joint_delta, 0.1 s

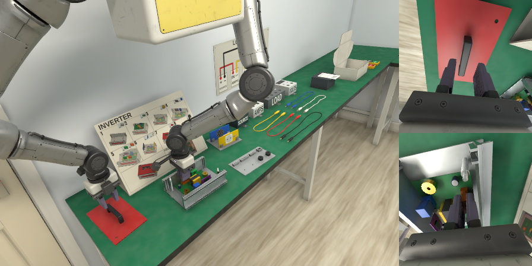R joints -28 -7 -34 80 -24 -62 134, 86 13 51, 0 0 -100, 100 -6 0, 8. L joints 23 50 -103 98 19 -47 -91, 164 285 80, -1 0 -100, 7 -100 0, 34. Torso joints 683. Base. Camera -550 444 694, 66 -55 -52, -68 -72 -10

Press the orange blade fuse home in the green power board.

R510498505469500522506492 L501502500503500499500500 B500500500
